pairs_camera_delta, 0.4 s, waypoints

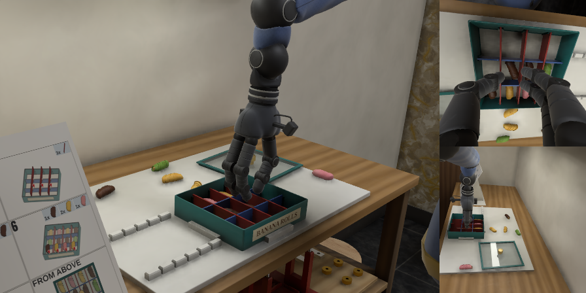R 63 81 1123, -12 96 27, -68 12 -72, 32, tips 0 -28 179, 15 26 180, -15 26 181. Base. Camera 533, 5 -94 -34

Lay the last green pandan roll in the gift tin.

position x=+1 y=-13 z=-5 rotation rx=+0.0 ry=-0.1 rz=-0.1 grip=-19 thumb thumb_x=+0 thumb_y=+9 thumb_z=-2 index index_x=+0 index_y=-9 index_z=-2 middle middle_x=+0 middle_y=-9 middle_z=-2 | base forward=+0 left=+0 turn_left=+0.0
